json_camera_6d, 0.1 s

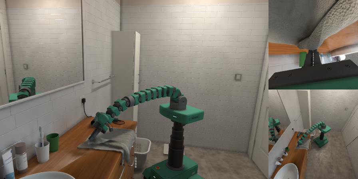R -291 330 1173, -57 73 -38, 69 17 -70, 4. Camera 799, 3 -98 -20
{"arm": {"position": [-0.291, 0.330, 1.173], "rotation": [0.449, 0.661, 0.601, 0.692, 0.168, -0.702], "gripper": 0.004}}

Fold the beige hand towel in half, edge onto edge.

{"arm": {"position": [-0.292, 0.330, 1.173], "rotation": [0.449, 0.662, 0.600, 0.690, 0.169, -0.703], "gripper": 0.000}}
